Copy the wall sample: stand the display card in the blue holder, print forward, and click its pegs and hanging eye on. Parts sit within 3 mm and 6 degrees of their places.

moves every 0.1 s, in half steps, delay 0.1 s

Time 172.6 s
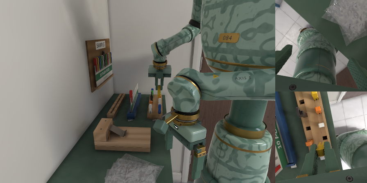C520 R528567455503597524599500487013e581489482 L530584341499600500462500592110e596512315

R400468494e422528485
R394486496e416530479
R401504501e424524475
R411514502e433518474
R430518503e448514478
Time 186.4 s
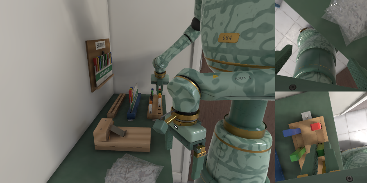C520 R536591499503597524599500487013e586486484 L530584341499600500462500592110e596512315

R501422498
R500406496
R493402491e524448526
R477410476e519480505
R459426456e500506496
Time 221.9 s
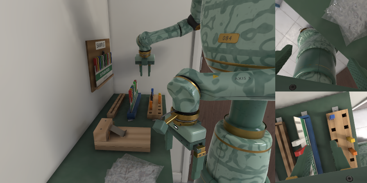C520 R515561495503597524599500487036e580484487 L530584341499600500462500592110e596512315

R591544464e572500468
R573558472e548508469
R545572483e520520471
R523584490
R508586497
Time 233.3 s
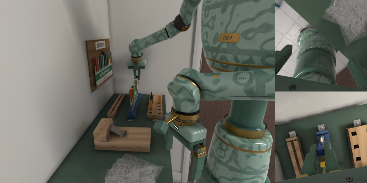C520 R500573514503597524599500487013e561486487 L530584341499600500462499592110e596512315

R502520501
R502506501
R502500501
R502498501
hold
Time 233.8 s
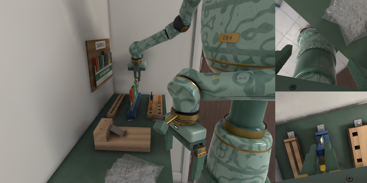C520 R500574515503597524599500487013e561487486 L530584341499600500462500592110e596512315

hold
hold
hold
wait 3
R501498503500500500523
hold
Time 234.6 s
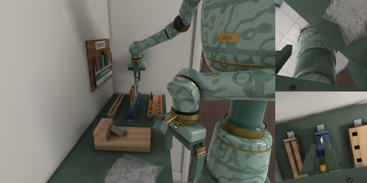C520 R501574515503597523599500487016e561486487 L530584341499600500462500592110e596512315

hold
hold
R499490497
R499472497e510494506
R501448496e522484515
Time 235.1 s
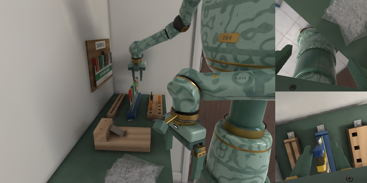C520 R500572515503597523599500487036e562486487 L530584341499600500462500592110e596512315

R505426491e529470524
R517432472e537472521
R533468442e545490505
R546502419e549508489
R551520410e547518479
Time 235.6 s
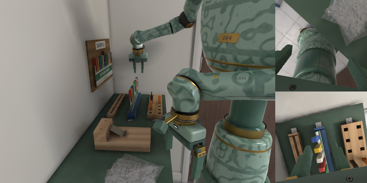C520 R504559509502597524599501487036e571481491 L530584341499600500462500592110e596512315

R551526410e543520476
R551528412e540522475
R547534417e533524470
R540546430e524528466
R528560449
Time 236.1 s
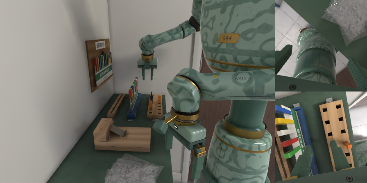C520 R518567484503597524599500487036e583488482 L530584341499600500462500592110e596512315

R516572470
R507578488
R501578496
R500566500
R500550500
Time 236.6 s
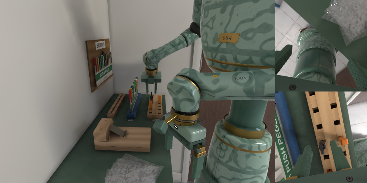C520 R521585478503597524599500486036e580494476 L530584341499600500462500592110e596512315

R502530501
hold
hold
hold
R500498500500500500464
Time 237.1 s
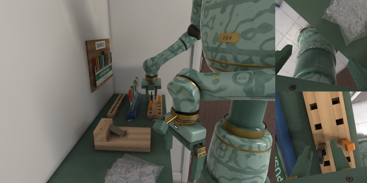C520 R521592478503597524599500487036e578497474 L530584341499600500462500592110e596512315

hold
R500500500
hold
R500490500
R500470500
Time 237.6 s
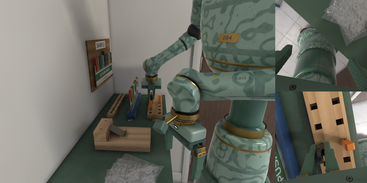C520 R521592478503597524599500487013e578496475 L530584341499600500462500592110e596512315

R500440500e524482516
R501412498
R500394500
R495390502
R470406506
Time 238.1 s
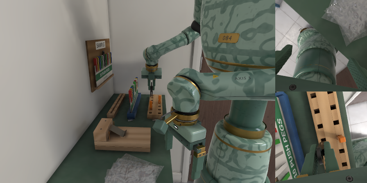C520 R521571478502597524599501487013e585488481 L530584341499600500462500592110e596512315

R434434509
R410464512e424512507
R405496513e417522494
R417514511
R437518508
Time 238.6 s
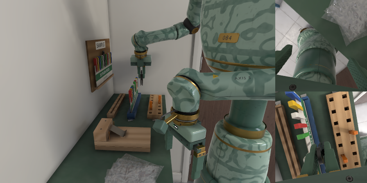C520 R504560481504597523599499487013e571490483 L530584341499600500462500592110e596512315

R462512505
hold
R498500499
hold
hold
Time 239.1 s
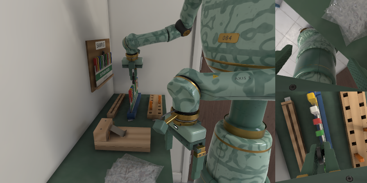C520 R495563482503597523599500487013e562492482 L530584341499600500462500592110e596512315

hold
hold
R501502498
hold
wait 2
R504510501
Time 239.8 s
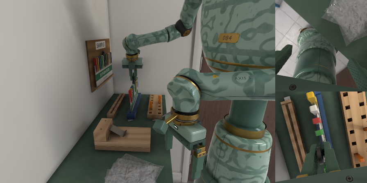C520 R495563482503597523599500487013e562492482 L530584341499600500462500592110e596512315

R506522502
R506532500
R504534500
R503534499
R503528499
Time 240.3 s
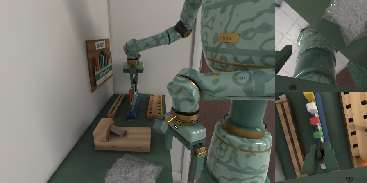C520 R496571482503597523599500487013e562494479 L530584341499600500462500592110e596512315

R503516499
hold
hold
hold
R500510500
R502514501
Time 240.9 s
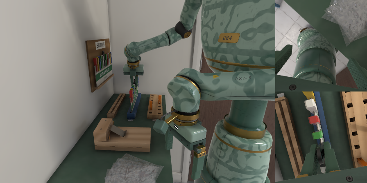C520 R496573482503597524599500487013e562494479 L530584341499600500462500592110e596512315

R504518500
R502520501
R502512501
R502504501
R502502501
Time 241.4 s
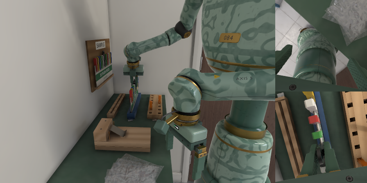C520 R496573481503597524599500487013e561494479 L530584341499600500462499592110e596512315

hold
hold
R502502501500500500510
hold
R500502500
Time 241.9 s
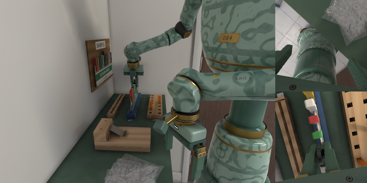C520 R496573481503597523599500487023e562494479 L530584341499600500462500592110e596512315

hold
hold
R500498500500500500492
R500500500
hold
